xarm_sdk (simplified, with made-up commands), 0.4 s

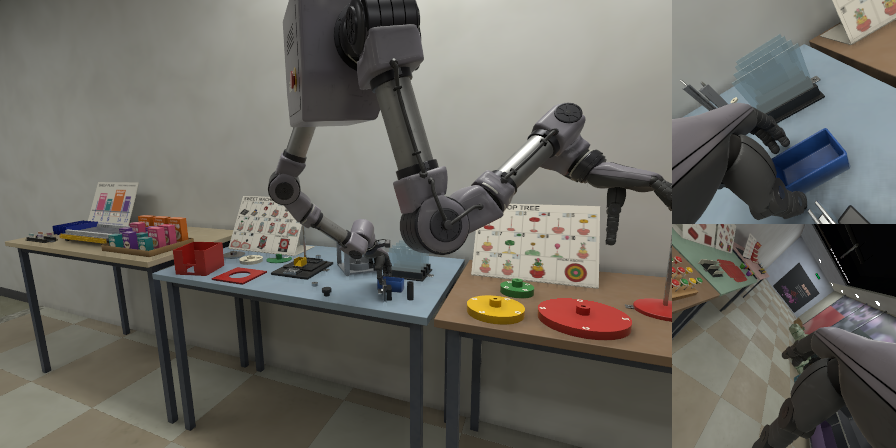R 480 -353 353, 5 -39 -92, 70 -64 31, 96, tips 15 -12 123, 26 105 124, 5 106 125, -16 106 122, -40 102 103. L 257 417 42, 12 -8 -99, -59 -80 -1, 59, tips 15 -10 124, 24 -84 125, 5 -84 125, -11 -40 66, -27 -37 60. Base. Camera -197 -901 524, 21 96 -20, 98 -22 -4
right.set_servo_cartesian([480.0, -353.4, 353.2, 161.7, 13.9, 42.9])
right.set_gripper_position(850)
right.move_thumb(15.0, -12.1, 123.1)
right.move_index(25.9, 105.4, 124.4)
right.move_middle(5.0, 106.3, 125.3)
right.move_ring(-16.1, 106.2, 121.7)
right.move_little(-39.7, 102.0, 103.2)
left.set_servo_cartesian([256.6, 417.4, 42.0, -179.6, -8.0, -36.5])
left.set_gripper_position(521)
left.move_thumb(15.1, -9.8, 124.0)
left.move_index(23.8, -83.5, 125.2)
left.move_middle(5.0, -83.7, 125.1)
left.move_ring(-11.3, -39.8, 66.1)
left.move_little(-27.0, -37.4, 59.6)
base.move(0.0, 0.0, 0.0)

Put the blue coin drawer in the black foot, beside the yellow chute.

right.set_servo_cartesian([479.9, -353.5, 353.1, 161.7, 13.9, 42.9])
right.move_thumb(15.0, -12.0, 123.1)
left.set_servo_cartesian([256.4, 417.0, 34.7, -179.6, -8.0, -36.4])
left.set_gripper_position(496)
left.move_thumb(15.1, -12.8, 124.0)
left.move_index(23.8, -81.5, 125.2)
left.move_middle(5.0, -81.7, 125.1)
left.move_ring(-11.5, -39.8, 65.5)
left.move_little(-27.0, -37.4, 59.7)
